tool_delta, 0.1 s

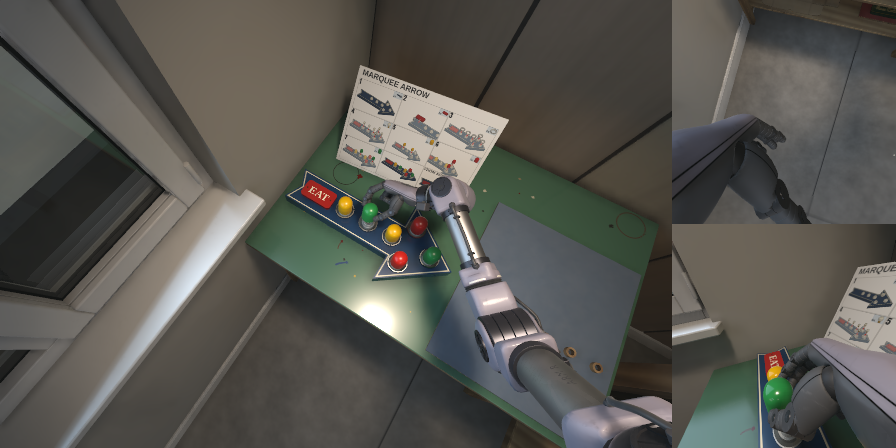R 98 796 350, -62 72 -32, -46 0 89, 33, tips 14 23 124, 23 72 125, 5 70 125, -12 43 55, -28 40 50. L -159 1074 -440, 30 61 -73, 20 -79 -58, 96, tips 15 12 123, 26 -105 124, 5 -106 125, -16 -106 122, -40 -102 103. Base. Camera 1733, 0 93 36, 100 0 0

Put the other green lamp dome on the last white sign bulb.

R487500512499499499485t502523493i499489497m500488496r500499501l500499501 L500500500500500500500t500500500i500500500m500500500 B500500500
